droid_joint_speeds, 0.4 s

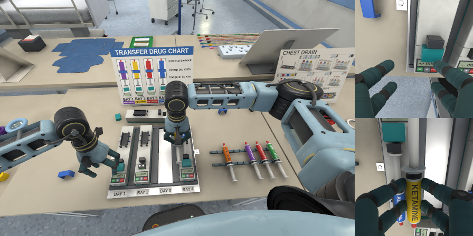R joints 77 35 -87 113 79 -90 -3, 398 -82 122, -2 -1 -100, 17 99 -1, 15, tips 19 -16 130, 19 15 130, -19 15 130, -19 -16 131. L joints 70 59 -84 124 -94 92 -32, 339 196 112, -20 1 -98, -12 -99 1, 54, tips 19 35 131, 19 -35 131, -19 -34 131, -19 34 131. Torso joints 678. Base. Camera 126 -17 611, 59 -14 -79, -24 -97 0

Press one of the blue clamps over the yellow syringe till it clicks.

[0.08, -0.79, 0.02, -0.95, 0.04, -0.01, -0.16, 1.00, -0.002, 0.003, 0.000, 0.000, 0.000, 0.000, 0.000, 0.000, 0.000, 0.000, 0.000, 0.000, -0.05, 0.40, 0.02, -0.38, 0.09, 0.01, -0.70, 0.52, 0.000, 0.000, 0.000, 0.000, 0.000, 0.000, 0.000, 0.000, 0.000, 0.000, 0.000, 0.000, -0.002, 0.000, 0.000, 0.000]
